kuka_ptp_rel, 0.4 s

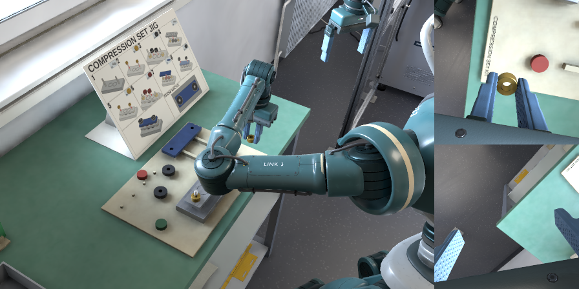R joints 125 9 -95 79 -56 97 -109, 416 16 326, 0 0 -100, 0 100 0, 110. L joints 65 54 -59 110 79 -105 -6, 432 258 98, 0 0 -100, 83 55 0, 23. Torso joints 395. Base. Camera -366 798 933, 65 -35 -67, -43 -90 5

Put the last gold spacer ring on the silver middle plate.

L: PTP_REL {A1 -1.77, A2 11.28, A3 3.75, A4 3.00, A5 4.16, A6 0.90, A7 -7.04}
L: GRIP(13.7)
